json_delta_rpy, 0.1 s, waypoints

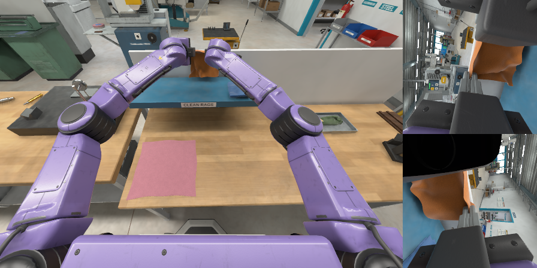R 826 -61 372, 95 -3 -31, 31 1 95, 3. L 821 54 379, 93 -21 -30, -31 -1 -95, 4. Base. Head 0 52. Camera 125 0 635, 62 0 -79, 0 -100 0

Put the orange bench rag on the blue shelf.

{"right": {"position": {"x": 0.5, "y": -0.7, "z": -14.6}, "grip": 0.05}, "left": {"position": {"x": 1.3, "y": 0.7, "z": -14.9}, "rotation": {"roll": 0.0, "pitch": -0.1, "yaw": 0.0}, "grip": 0.06}}
